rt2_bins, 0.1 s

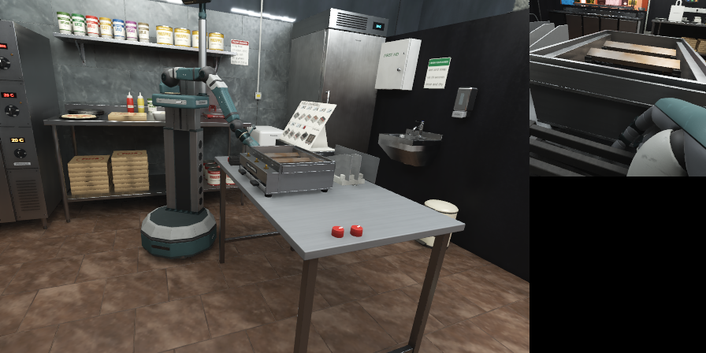R 312 699 847, -29 51 -81, 87 49 0, 27, tips 12 17 124, 16 75 125, 6 44 64. Base. Camera 1862 1020 1205, -94 -18 -29, -21 98 6

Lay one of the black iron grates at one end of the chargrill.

0 128 128 142 128 128 128 222 128 128 128 128 128 128 128 128 128 128 128 128
